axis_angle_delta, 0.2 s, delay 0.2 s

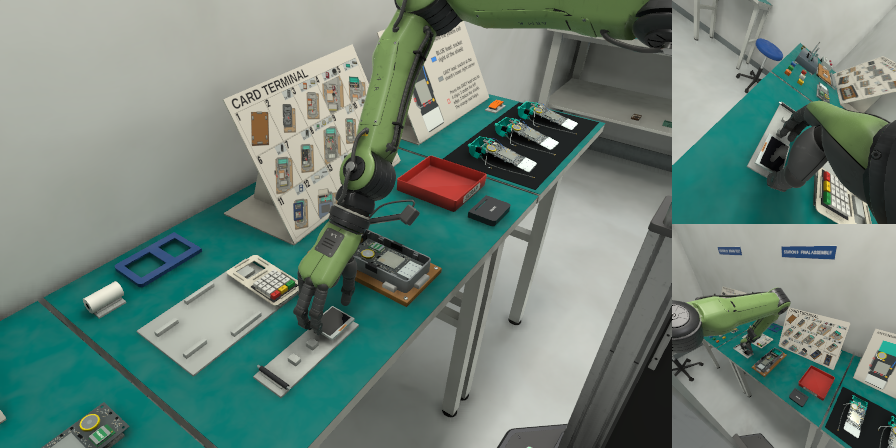R 342 -469 855, 2 0 -100, 100 0 2, 62, tips 15 9 124, 24 85 125, 6 85 125, -10 40 66. Base. Camera 804 -78 1443, -63 -52 -57, -64 77 0

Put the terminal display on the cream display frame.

position: 0.0 0.0 -0.9; thumb: -0.1 0.0 0.0; index: 0.0 0.0 0.0; middle: 0.0 0.0 0.0; ring: 0.0 0.0 -0.1
base: 0.0 0.0 0.0
